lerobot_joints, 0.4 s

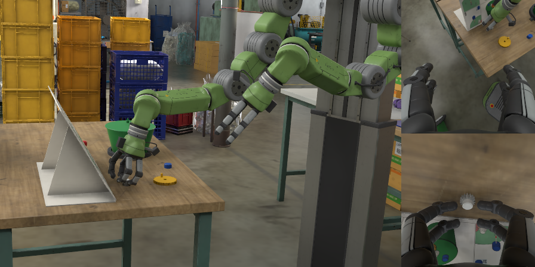R joints 11 19 13 55 158 80 67, 635 -304 11, 33 -6 -94, 18 98 0, 31, tips 18 -25 130, 18 23 130, -18 23 129, -18 -23 130. L joints -4 -32 85 58 58 -104 75, 536 52 239, 35 -46 -81, -82 -57 -4, 126, tips 18 74 147, 18 -74 147, -18 -74 147, -18 74 147. Torso joints 796. Base. Camera 1575 1069 572, -66 -72 -23, -74 67 5
{"right_j1.pos": 11.1, "right_j2.pos": 19.3, "right_j3.pos": 12.6, "right_j4.pos": 55.5, "right_j5.pos": 157.7, "right_j6.pos": 79.9, "right_j7.pos": 66.6, "right_grip.pos": 25, "right_thumb_x.pos": 18.1, "right_thumb_y.pos": -24.6, "right_thumb_z.pos": 129.6, "right_index_x.pos": 18.4, "right_index_y.pos": 22.8, "right_index_z.pos": 129.6, "right_middle_x.pos": -18.4, "right_middle_y.pos": 23.2, "right_middle_z.pos": 129.4, "right_ring_x.pos": -18.4, "right_ring_y.pos": -23.0, "right_ring_z.pos": 129.5, "left_j1.pos": -4.5, "left_j2.pos": -31.6, "left_j3.pos": 84.9, "left_j4.pos": 57.9, "left_j5.pos": 58.4, "left_j6.pos": -103.8, "left_j7.pos": 74.8, "left_grip.pos": 100, "left_thumb_x.pos": 18.4, "left_thumb_y.pos": 74.0, "left_thumb_z.pos": 146.6, "left_index_x.pos": 18.4, "left_index_y.pos": -74.1, "left_index_z.pos": 146.5, "left_middle_x.pos": -18.4, "left_middle_y.pos": -74.1, "left_middle_z.pos": 146.5, "left_ring_x.pos": -18.4, "left_ring_y.pos": 74.1, "left_ring_z.pos": 146.5, "t1.pos": 795.7, "forward.pos": 0.0, "left.pos": 0.0, "turn_left.pos": 0.0}

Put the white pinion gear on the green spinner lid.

{"right_j1.pos": 11.1, "right_j2.pos": 19.9, "right_j3.pos": 11.6, "right_j4.pos": 54.5, "right_j5.pos": 158.4, "right_j6.pos": 77.9, "right_j7.pos": 67.3, "right_grip.pos": 25, "right_thumb_x.pos": 18.3, "right_thumb_y.pos": -23.9, "right_thumb_z.pos": 131.0, "right_index_x.pos": 18.4, "right_index_y.pos": 24.0, "right_index_z.pos": 130.5, "right_middle_x.pos": -18.4, "right_middle_y.pos": 23.5, "right_middle_z.pos": 130.6, "right_ring_x.pos": -18.4, "right_ring_y.pos": -23.3, "right_ring_z.pos": 130.6, "left_j1.pos": -4.5, "left_j2.pos": -31.6, "left_j3.pos": 84.9, "left_j4.pos": 57.9, "left_j5.pos": 58.4, "left_j6.pos": -103.8, "left_j7.pos": 74.8, "left_grip.pos": 100, "left_thumb_x.pos": 18.4, "left_thumb_y.pos": 74.0, "left_thumb_z.pos": 146.6, "left_index_x.pos": 18.4, "left_index_y.pos": -74.1, "left_index_z.pos": 146.5, "left_middle_x.pos": -18.4, "left_middle_y.pos": -74.1, "left_middle_z.pos": 146.5, "left_ring_x.pos": -18.4, "left_ring_y.pos": 74.1, "left_ring_z.pos": 146.5, "t1.pos": 795.7, "forward.pos": 0.1, "left.pos": -0.2, "turn_left.pos": 0.0}
